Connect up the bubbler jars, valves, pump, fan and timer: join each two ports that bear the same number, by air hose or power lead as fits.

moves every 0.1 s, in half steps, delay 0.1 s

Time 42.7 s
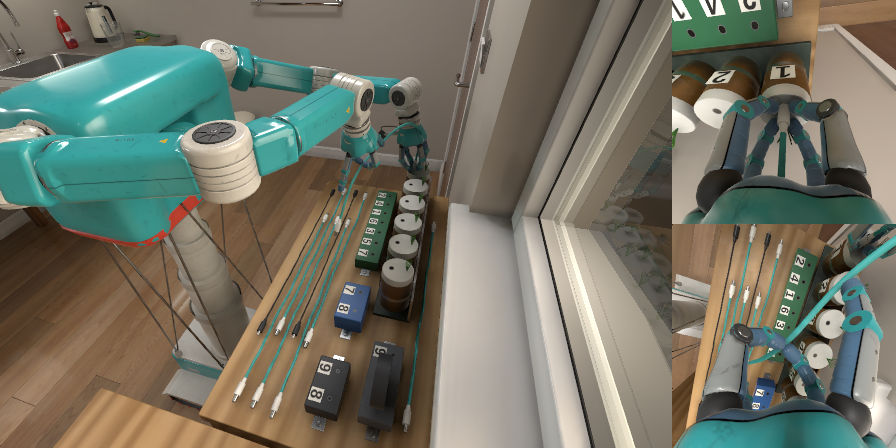C541 R515605424516593534575511435001t500493612i576500621m500507612r415500618e459559352 L558633466523597489464519591027t500522622i521500623m500481622r481500622e488587515

Lt500523501i522500500m500476501r476500501
Lt500514500m500484500
Lt500506500
Lt500501500
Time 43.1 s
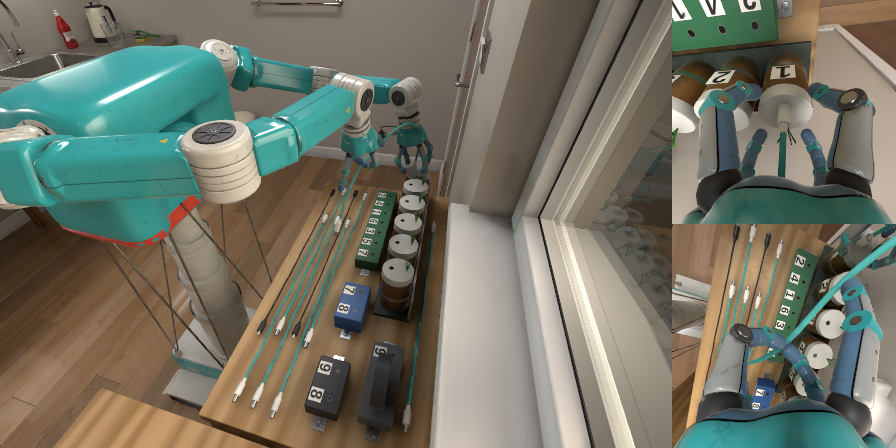C541 R515605424516593534575511435001t500493612i576500621m500507612r415500618e459559352 L558633466523597489464519591071t500543623i542500623m500459623r459500623e488587515

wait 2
L498496502
L495494503
L490490506
L482484508
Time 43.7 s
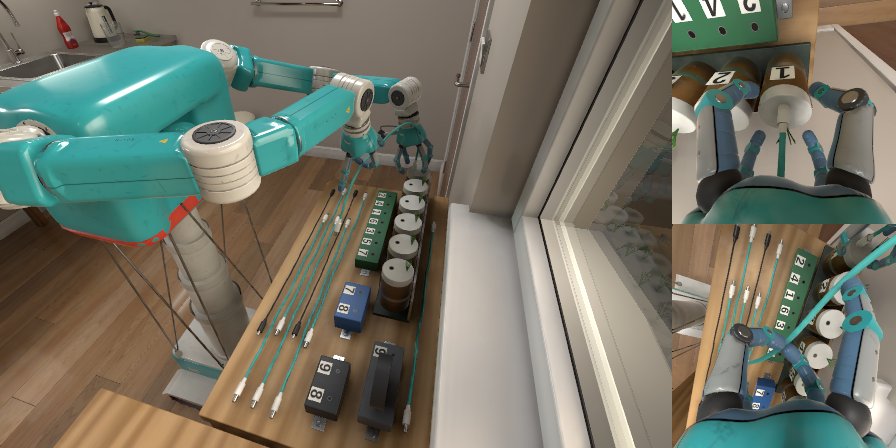C541 R515605424516593534575511435001t500493612i576500621m500507612r415500618e459559352 L557632467523597489464519591072t500543623i543500623m500457623r457500623e488587516

L468478515498502500500
L452472524496504499500
L435470533494506499500
L422472536492510498500
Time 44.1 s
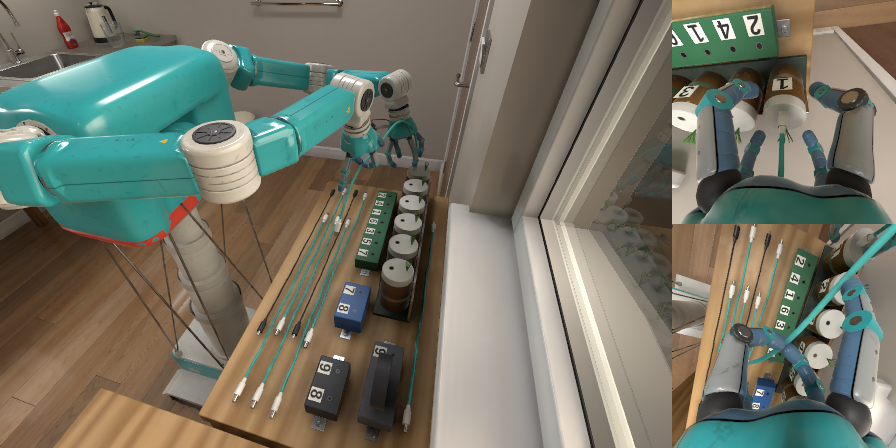C541 R515605425516593535575511435001t500493612i576500621m500507612r415500618e459559352 L548627471524596486467522592072t500543623i543500623m500457623r457500623e483586527

L416478526488512499500
L418486508484516498500
L426496483482520496500
L433506460479524495500
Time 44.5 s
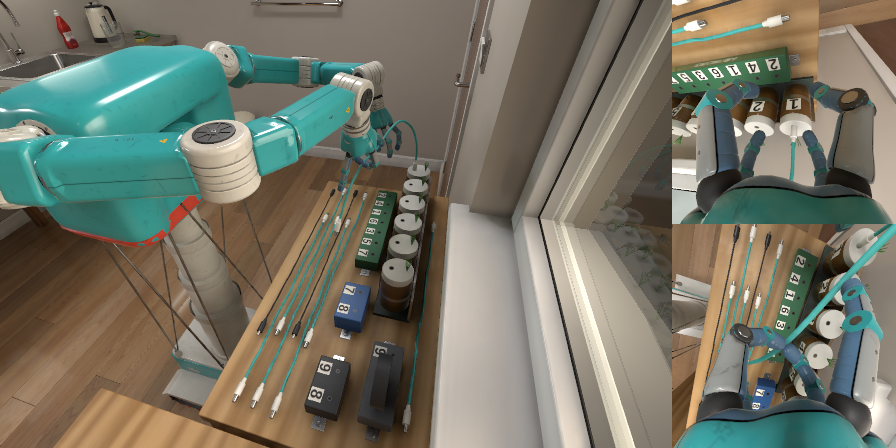C541 R515605425516593534575511435001t500493612i576500621m500507612r415500618e459559352 L531624472523593473478532592072t500543623i543500623m500457623r457500623e471585540

L437514445476526497500
L440520437474528496500
L441520433473528494500
L439520433473528494500
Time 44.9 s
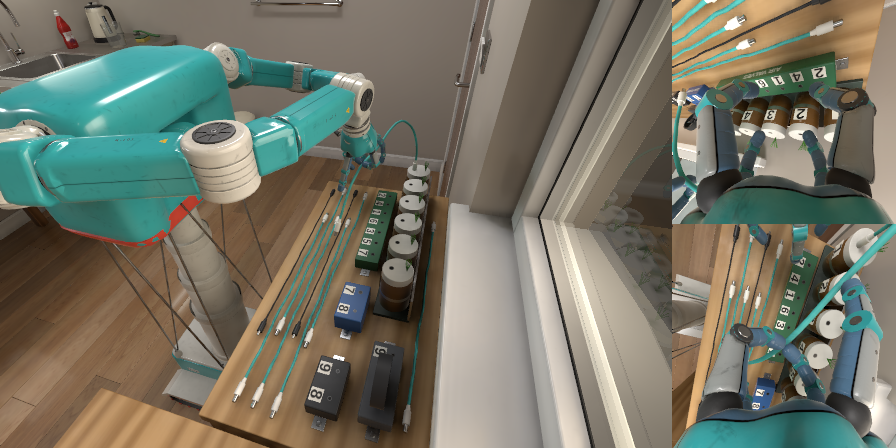C541 R515605425516593534575511435001t500493612i576500621m500507612r415500618e459559352 L518628459519586452498549587072t500543623i543500623m500457623r457500623e466592542

L441520433475528494500
L441520433475528494500
L442520431475528494500
L441520433475528494500
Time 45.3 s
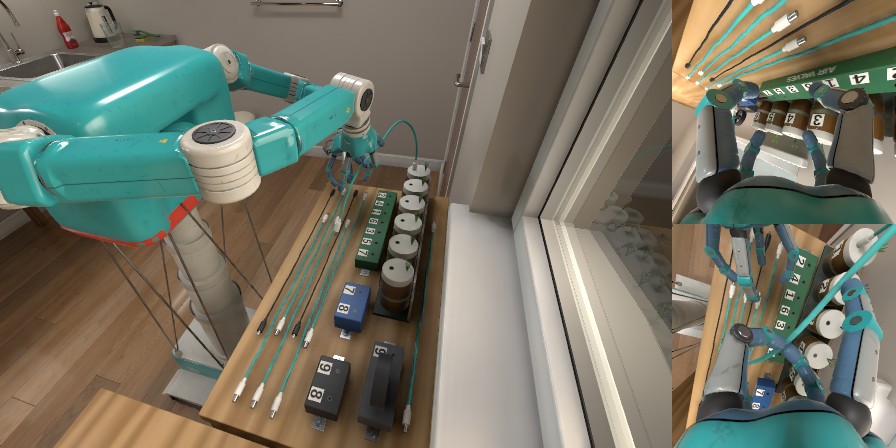C541 R515605425516593534575511435001t500493612i576500621m500507612r415500618e459559352 L505633444511574434518564575072t500543623i543500623m500457623r457500623e462602540

L444518438475526494500
L451514446479522495500
L463512457484516496500
L474508470488512497500
